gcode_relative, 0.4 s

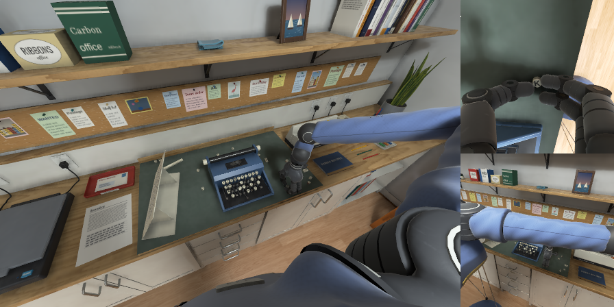R 499 -499 28, 0 1 -100, -100 -3 0, 8, tips 0 -17 159, 15 14 160, -15 14 160. Base. Head -20 45. Camera 131 -37 798, 66 -24 -71, -34 -94 0

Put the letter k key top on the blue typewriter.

G91 G1 X0.4 Y0.5 Z0.7 A0.0 B0.0 C0.0 S2.8
M100 (thumb) 0.0 2.8 -0.5
M100 (index) 0.0 -1.3 -0.3
M100 (middle) 0.0 -2.0 -0.4
